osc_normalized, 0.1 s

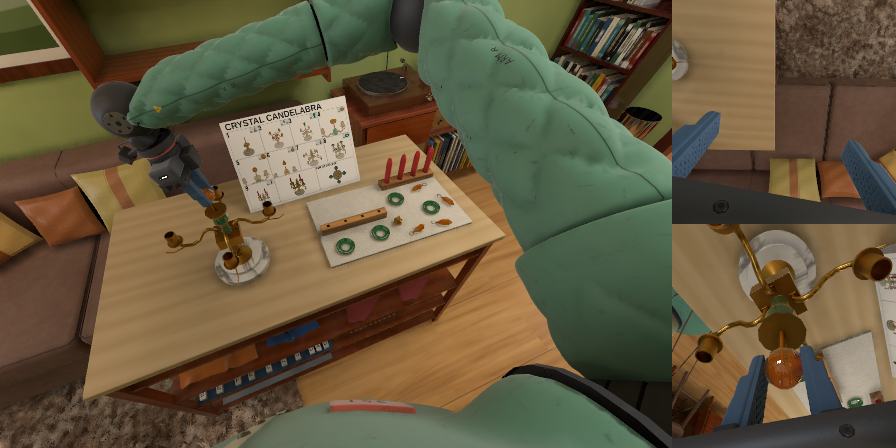R 613 167 286, -1 -24 -97, 100 -2 -1, 30. L 538 598 556, 0 0 -100, 0 100 0, 110. Base. Head -9 50. Camera 137 -62 706, 63 -8 -78, -16 -99 -3

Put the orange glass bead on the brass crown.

[0.000, 0.000, 0.000, 0.000, 0.000, 0.000, 1.00, 0.000, 0.000, 0.000, 0.000, 0.000, 0.000, -1.00, 0.000, 0.000, 0.000, 0.000, 0.000]
